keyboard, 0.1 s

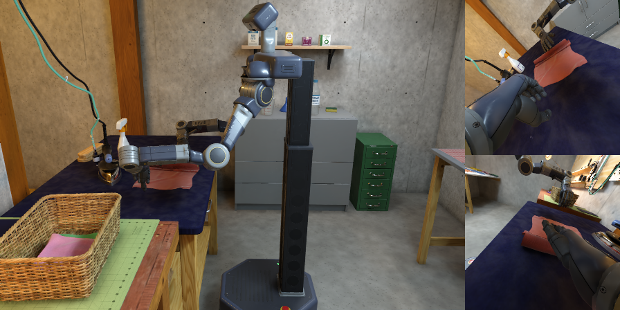R -226 635 1764, 31 87 -37, -23 -31 -92, 29, tips 56 104 75, 26 142 99, 5 153 102, -18 145 97, -40 123 85. L -349 572 1341, -1 97 26, 6 26 -96, 30, tips 15 -24 124, 21 -69 125, 4 -69 125, -12 -70 122, -27 -72 109. Base. Camera 1511, 0 32 95, 100 0 0

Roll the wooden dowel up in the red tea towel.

R> f2 w1 L> x1
